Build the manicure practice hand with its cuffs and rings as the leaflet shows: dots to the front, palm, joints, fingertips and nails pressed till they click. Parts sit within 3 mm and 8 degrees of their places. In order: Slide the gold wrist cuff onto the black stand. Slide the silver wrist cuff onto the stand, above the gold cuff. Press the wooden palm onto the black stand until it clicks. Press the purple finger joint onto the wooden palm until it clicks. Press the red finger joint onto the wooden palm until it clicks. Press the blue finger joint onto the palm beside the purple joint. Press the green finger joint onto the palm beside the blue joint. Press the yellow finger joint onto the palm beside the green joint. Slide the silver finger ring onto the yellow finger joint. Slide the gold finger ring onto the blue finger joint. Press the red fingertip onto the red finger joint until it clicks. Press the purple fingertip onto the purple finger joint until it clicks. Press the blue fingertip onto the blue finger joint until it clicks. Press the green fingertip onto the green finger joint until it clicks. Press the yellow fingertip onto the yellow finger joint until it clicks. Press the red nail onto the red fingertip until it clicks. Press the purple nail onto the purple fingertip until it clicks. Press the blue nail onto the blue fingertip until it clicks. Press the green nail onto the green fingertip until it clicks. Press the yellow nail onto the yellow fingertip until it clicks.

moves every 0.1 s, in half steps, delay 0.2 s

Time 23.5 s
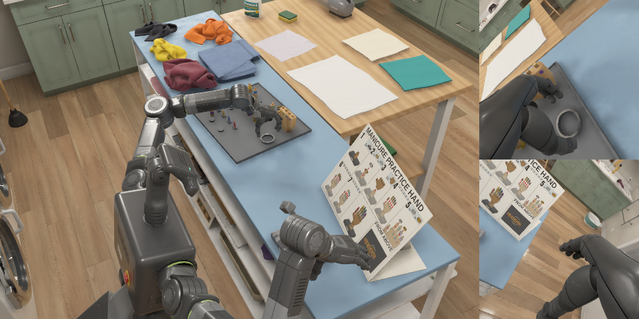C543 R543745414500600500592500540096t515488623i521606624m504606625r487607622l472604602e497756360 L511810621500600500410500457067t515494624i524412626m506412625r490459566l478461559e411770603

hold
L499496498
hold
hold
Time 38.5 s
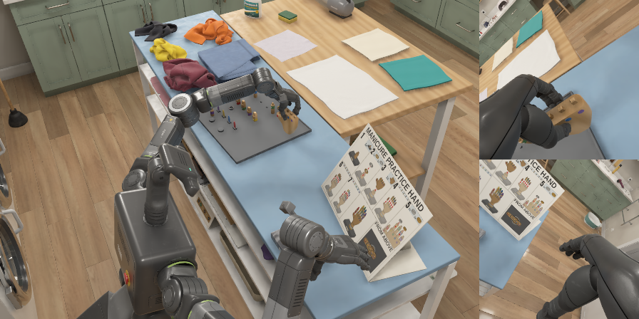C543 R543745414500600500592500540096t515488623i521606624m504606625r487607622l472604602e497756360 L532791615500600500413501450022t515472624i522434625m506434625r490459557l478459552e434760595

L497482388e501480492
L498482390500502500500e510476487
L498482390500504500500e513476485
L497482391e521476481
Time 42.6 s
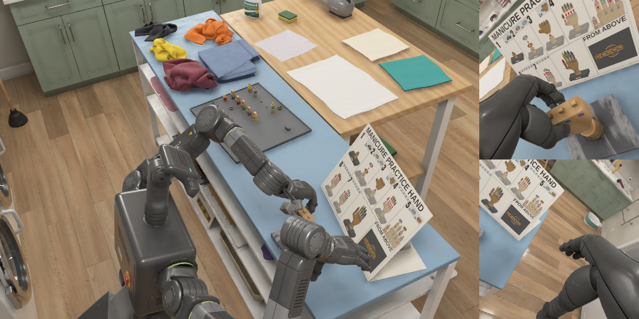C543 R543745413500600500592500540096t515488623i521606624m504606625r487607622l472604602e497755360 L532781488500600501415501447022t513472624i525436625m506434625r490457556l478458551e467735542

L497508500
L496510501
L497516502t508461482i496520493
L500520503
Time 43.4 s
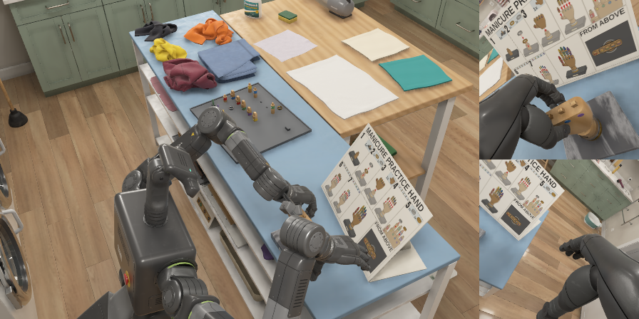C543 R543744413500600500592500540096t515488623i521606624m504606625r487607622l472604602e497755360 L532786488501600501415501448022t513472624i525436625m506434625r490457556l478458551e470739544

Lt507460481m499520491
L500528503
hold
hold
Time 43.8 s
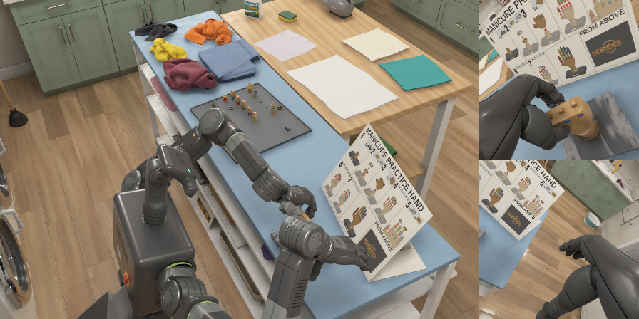C543 R543745413500600500592500540096t515488623i521606624m504606625r487607622l472604602e497755360 L532787488502600500415501447022t513473624i524437624m506435624r490457556l478458551e470740544

L500516503
L498508501t505468488i497514495m499515494
L498502501t502489498i499505499m500505499
L498500501t500501500i500499500m500499500
L496500501t500501500
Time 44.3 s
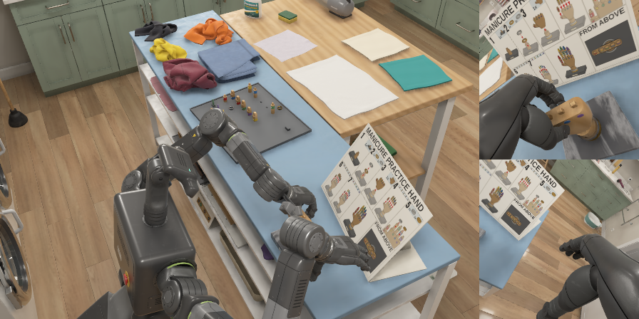C543 R543745413500600500592500540096t515488623i521606624m504606625r487607622l472604602e497756360 L532787488500600501415501447023t512474624i524436625m506435625r490457556l478458551e470740544

L496500501t500501500i500498500m500498500
Li500498500m500498500
L496494501t501505499i500494500m500494500r500501501l500501501
L496476501t502507499i500492500m500493500r500502504l500500503
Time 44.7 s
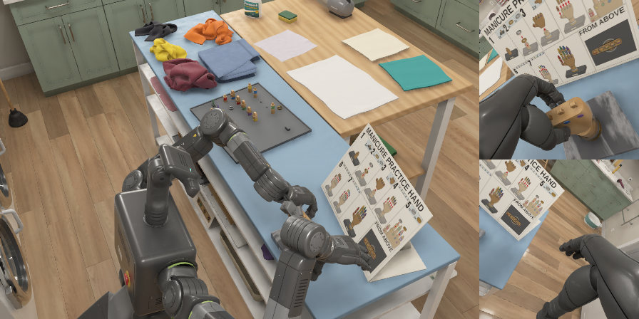C543 R544745413500600500592500540096t515488623i521606624m504606625r487607622l472604602e497755360 L532787488500600501415501447028t512477624i524434625m506432625r490457556l478458551e470740544

L498452501t502504500l500501504
L498426501r500501507
L497406500t501499501i500499501l501502504e480464477
L496394501r500500504e472450466
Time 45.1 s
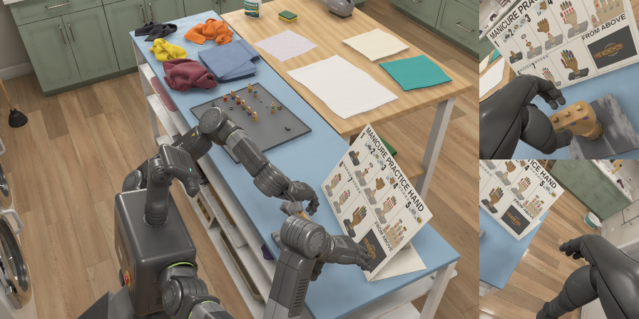C543 R543745413500600500592500540096t515488623i521606624m504606625r487607622l472604602e497755360 L532778488500600501415501447041t514482624i524426625m507426625r490459561l478459555e469737542

L497390502r500500502l501501503e464444460
L498404501
L497424500r500500501
L497458502l500500501
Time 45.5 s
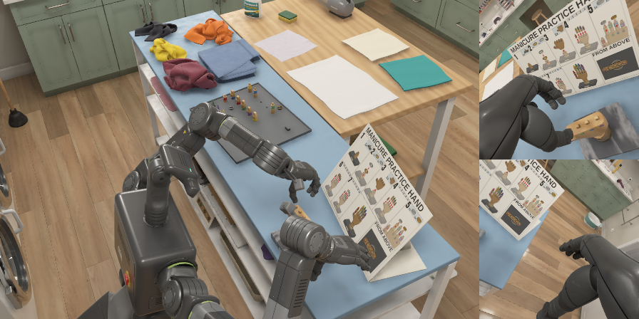C543 R543745413500600500592500540096t515488623i521606624m504606625r487607622l472604602e497755360 L532759488500600501415501447040t514481624i524426626m507425625r490460565l479461558e463729537

L497484502
hold
hold
hold
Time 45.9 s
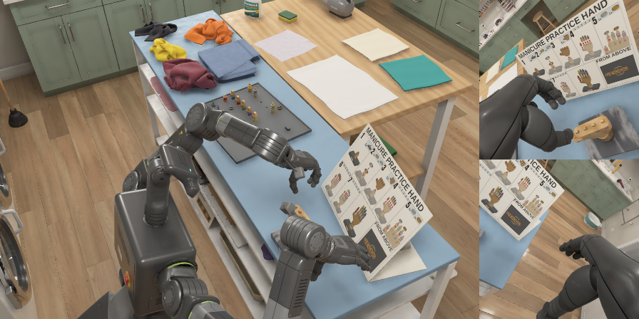C543 R543745414500600500592500540096t515488623i521606624m504606625r487607622l472604602e497755360 L532751488500600501415501447040t515481624i524426626m507425625r490460566l479461559e461726533

Lt501503501i499495501m499504499
Lt500512502i496485502m499519487
Lt500523500i495476500m499527471
Lt500525498i494476497m500523457
Lt500519497i494485496m501511469
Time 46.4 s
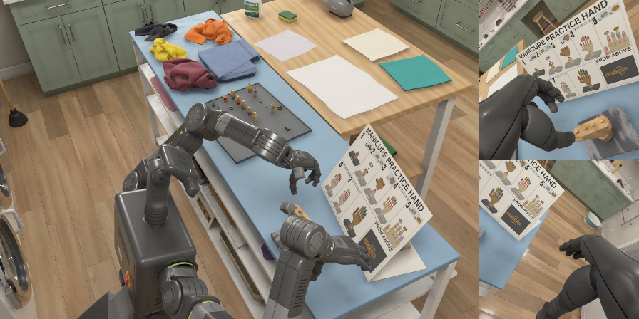C543 R543745413500600500592500540096t515488623i521606624m504606625r487607622l472604602e497755360 L532751488500600501415501447051t515494626i521409628m505446609r490460566l479461559e461726533

Lm501501484
Lm500500493
hold
L496496505t500493502i500502501m500501498
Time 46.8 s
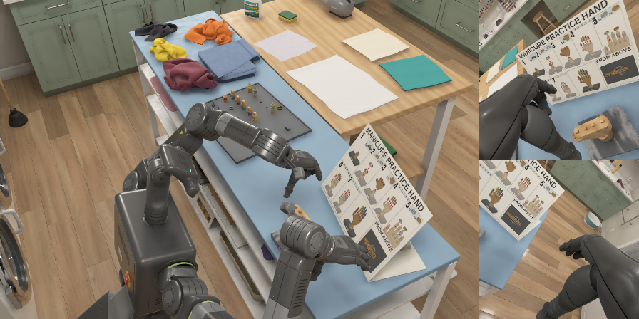C543 R543745413500600500592500540096t515488623i521606624m504606625r487607622l472604602e497755360 L532751488500600501415501447072t515512623i515395624m506455577r490460566l479461559e461726533

L491486517t500487502i500508502
L481478535500498500500t500485501i500512501
L471486558500486500500t500489500i500511500
L464500578502474499500t500491499i500507499e475490547
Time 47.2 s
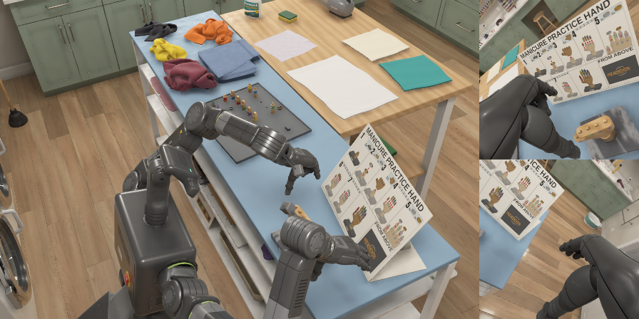C543 R544745413500600500592500540096t515488623i521606624m504606625r487607622l472604602e497755360 L531749491500600501415501447055t515500625i515404627m506456575r490460566l479461559e460725536

L460512592503468500500t500489500i500508500e470492559
L456520597501468502500t500487500i500512500e467498566
L453524599500470500500t500489500i500511500e467504571
L453528599500470500500t500491500i500510500e465508570
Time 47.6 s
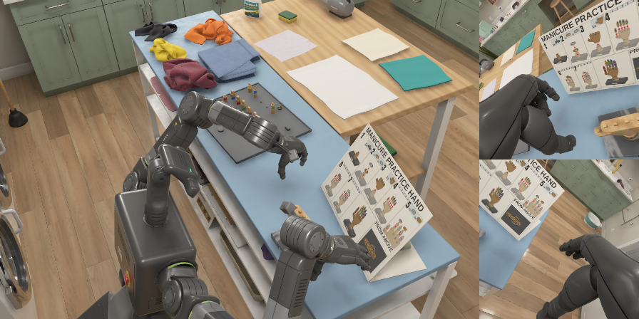C543 R543745413500600500592500540096t515488623i521606624m504606625r487607622l472604602e497755360 L523751509500600502428501431035t515487625i515417626m506456575r490460566l479461559e454723549

L455526598503470500500t500492500i500511500e455500560
L456526600501472502500t501493499i501510499m500500499r500500499l500500499e448494553
L455526598501472502500t500501500i500502500m500500499r500501500l501500500e449502552
L453526599501470502500t500499500i500502500m500499500r500501500e454512555
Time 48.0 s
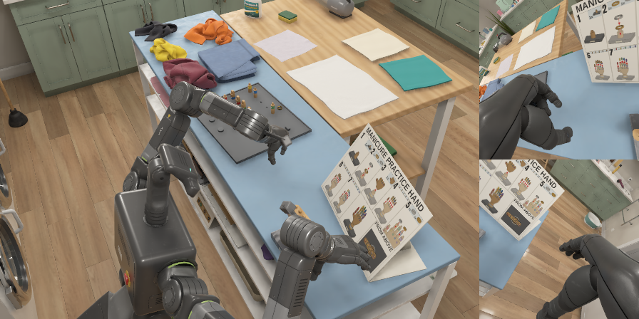C543 R543745414500600500592500540096t515488623i521606624m504606625r487607622l472604602e497755360 L514758530500600502444502417017t515476624i515430625m506457574r490460566l479461559e444724563

L454528601503470500500t501488497i501514497m500500499r500500499l500500499e457520556
L456526600503472500500t500499500i500502500m500500501r500499500l500500501e456522554
L455528598501472502500t499502501l500500501e456526551
L454526601500472500500t499505501m500500501r500500501e454526548
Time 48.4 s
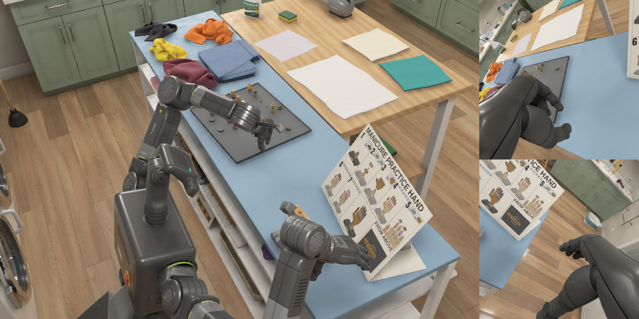C543 R543745414500600500592500540096t515488623i521606624m504606625r487607622l472604602e497755360 L505763548500600503461503408007t516470623i516439624m506456573r490460565l479461559e436726572

L454526601502472499500
L454526601503470500500
L453528599501470502500
L455528598501472502500e456532534
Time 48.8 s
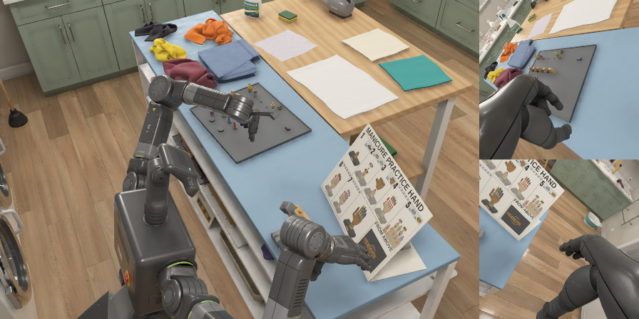C543 R543745413500600500592500540096t515488623i521606624m504606625r487607622l472604602e497755360 L495770572499600503484503401015t515474624i516433626m506456575r490460566l479461560e424734585

L455528598503472500500e455530530
L454526601502470499500e455534530
L454526601502470499500e461536528
L455528598503472500500e463534524
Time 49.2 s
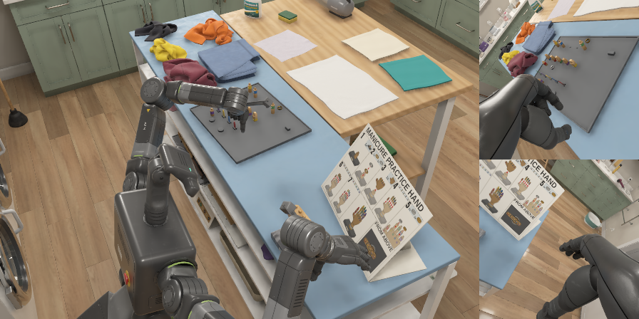C543 R543745414500600500592500540096t515488623i521606624m504606625r487607622l472604602e497756360 L486776593498600503505504400015t515474624i516433626m506456575r490460566l479461560e414741593

L455528598503472500500e467534520
L456526600503470500500e471532518
L456526600502470499500e476538518
L453528599502472499500e478538517
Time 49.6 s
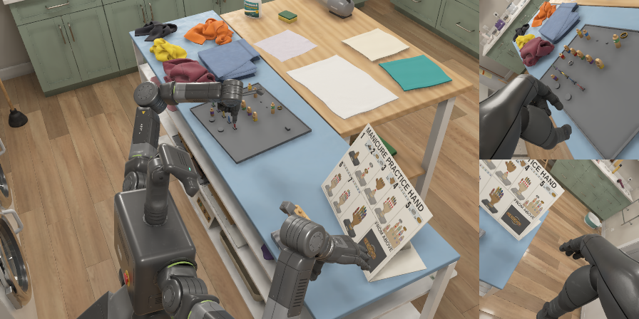C543 R543745414500600500592500540096t515488623i521606624m504606625r487607622l472604602e497756360 L477782614497600504525504403015t515474624i516433626m506456575r490460566l479461560e407748597

L453530599503472500500e484530512
L456526597503472500500e491520507
L457526599503470500500e495520506
L456528600502470499500e502516506
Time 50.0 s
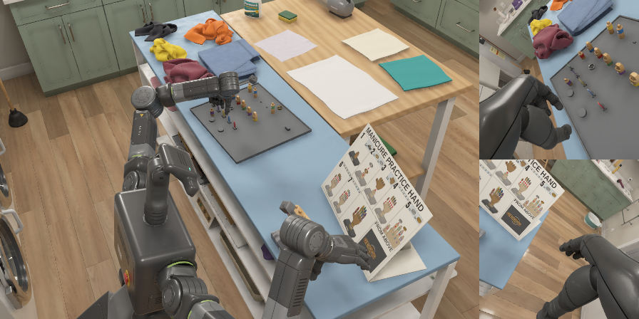C543 R543745414500600500592500540096t515488623i521606624m504606625r487607622l472604602e497756360 L468788633497600504543505410015t515474624i516433626m506456575r490460566l479461560e403754599

L456530597502470499500
L458534593503468500500
L463542587503472500500
L467550576504478499500
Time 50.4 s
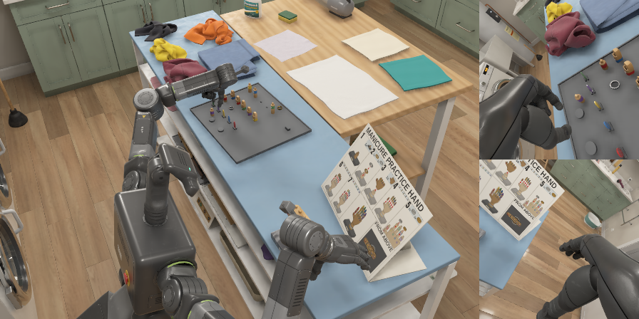C543 R543745414500600500592500540096t515488623i521606624m504606625r487607622l472604602e497756360 L459794653496600503562505421015t515474624i516433626m506456575r490460566l479461560e404757601

L476554551504488499500
L486550528
L496530511e504506502
hold
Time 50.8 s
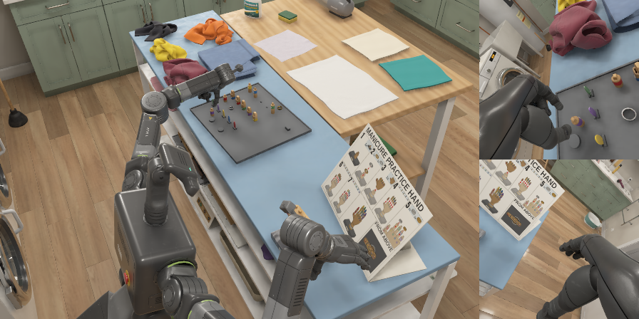C543 R543745414500600500592500540096t515488623i521606624m504606625r487607622l472604602e497756360 L452807668495600504572506431015t515474624i516433626m506456575r490460566l479461560e408763602

L500496497500500500500
hold
hold
hold
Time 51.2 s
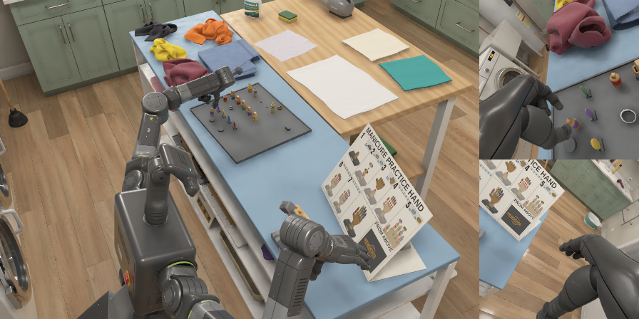C543 R543745414500600500592500540096t515488623i521606624m504606625r487607622l472604602e497756360 L452808668495600504572506431015t515474624i516433626m506456575r490460566l479461560e408763602

hold
L500496497
L502496496
hold
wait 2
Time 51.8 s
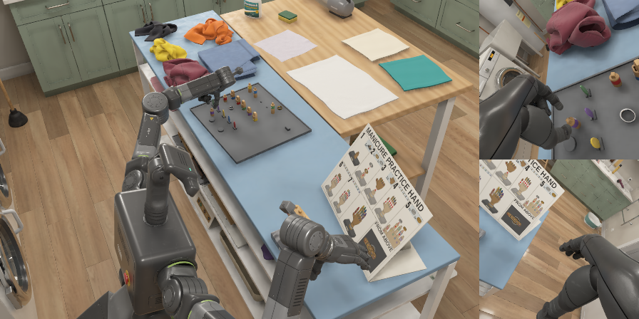C543 R543745414500600500592500540096t515488623i521606624m504606625r487607622l472604602e497756360 L453808668495600504572506431015t515474624i516433626m506456575r490460566l479461560e409763602

L496512495
L495528494502502499500
L496534495
L498528497t500498500i499503500e498518507
L499518498t500495500i500505500e498518504
